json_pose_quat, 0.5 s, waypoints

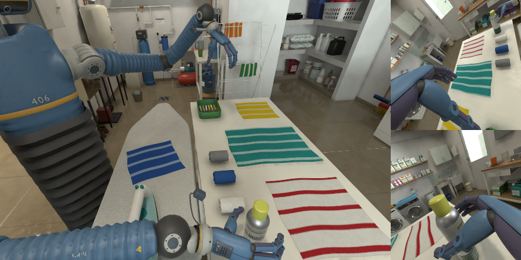R 946 198 1020, 14 92 -38, 99 -14 4, 99, tips 15 -15 141, 23 99 142, 6 98 142, -10 99 137. L 463 704 1261, 0 0 -100, -100 0 0, 116, tips 15 27 139, 23 -111 142, 6 -111 142, -11 -112 137. Camera 1014 -113 1514, -55 62 -55, 76 65 -3
{"right": {"position": [0.946, 0.198, 1.020], "rotation": [0.355, -0.618, -0.553, -0.432], "gripper": 0.099, "thumb": [0.015, -0.015, 0.141], "index": [0.023, 0.099, 0.142], "middle": [0.006, 0.098, 0.142], "ring": [-0.010, 0.099, 0.137]}, "left": {"position": [0.463, 0.704, 1.261], "rotation": [0.002, 0.707, -0.707, 0.000], "gripper": 0.116, "thumb": [0.015, 0.027, 0.139], "index": [0.023, -0.111, 0.142], "middle": [0.006, -0.111, 0.142], "ring": [-0.011, -0.112, 0.137]}}

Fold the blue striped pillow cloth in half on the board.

{"right": {"position": [0.941, 0.170, 1.035], "gripper": 0.086, "thumb": [0.015, -0.008, 0.142], "index": [0.023, 0.090, 0.142], "middle": [0.006, 0.090, 0.142], "ring": [-0.010, 0.092, 0.137]}, "left": {"position": [0.452, 0.681, 1.246], "rotation": [0.001, 0.661, -0.751, -0.001], "gripper": 0.108, "thumb": [0.015, 0.019, 0.141], "index": [0.023, -0.102, 0.142], "middle": [0.006, -0.102, 0.142], "ring": [-0.011, -0.103, 0.137]}}
